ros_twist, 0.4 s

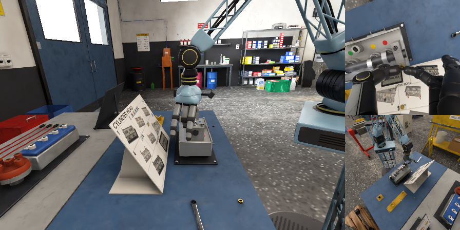R 538 361 171, 0 0 -100, -29 96 0, 6, tips 0 -17 158, 30 105 171, 0 12 160, -30 110 168. Base. Camera 149 944 465, 60 -73 -33, -78 -62 -3

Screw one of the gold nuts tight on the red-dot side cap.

twist: {linear: {x: 0.003, y: -0.003, z: 0.000}, angular: {x: 0.01, y: 0.00, z: -1.79}}
gripper: {position: 0.000}
thumb: {thumb_x: 0.000, thumb_y: 0.000, thumb_z: 0.000}
index: {index_x: 0.000, index_y: 0.000, index_z: 0.000}
middle: {middle_x: 0.000, middle_y: 0.000, middle_z: 0.000}
ring: {ring_x: 0.000, ring_y: -0.012, ring_z: 0.009}
cmd_vel: {linear: {x: 0.000, y: 0.000}, angular: {z: 0.000}}
